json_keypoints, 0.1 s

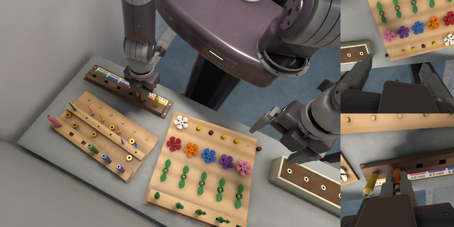R 284 -63 84, -1 -1 -100, 32 -95 0, 15. L 208 313 246, 0 1 -100, 0 -100 -1, 94. Base. Camera 499 199 663, -36 -23 -91, -70 71 10
{"right": {"points": [285.2, -62.2, 203.7, 278.6, -46.4, 83.7, 289.8, -79.3, 83.7]}, "left": {"points": [208.0, 312.3, 366.4, 207.7, 255.9, 246.1, 207.7, 369.9, 246.7]}, "base": [0.0, 0.0, 0.000]}

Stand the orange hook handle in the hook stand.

{"right": {"points": [285.0, -61.8, 202.3, 280.9, -52.7, 82.2, 287.4, -71.8, 82.3]}, "left": {"points": [208.0, 312.2, 366.3, 207.8, 256.0, 246.0, 207.8, 370.0, 246.7]}, "base": [-0.2, -0.2, 0.000]}
